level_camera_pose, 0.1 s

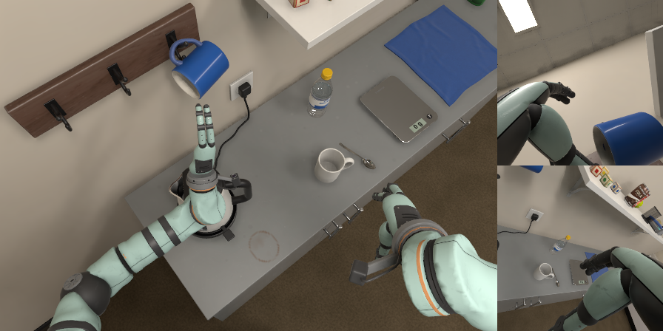R 204 601 154, 0 100 0, 13 0 99, 81, tips 13 -10 103, 18 89 104, 3 90 105. L -91 699 406, -13 -23 96, -14 97 21, 81, tips 12 21 97, 18 -100 97, 3 -100 99. Camera 1177, 0 92 39, 100 0 0
R551650289500600500513500599081t500500500i500500500m500500500 L477675351487477596486597521081t500500500i500500500m500500500

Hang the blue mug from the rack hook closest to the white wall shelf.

L481676344487476596486597522081
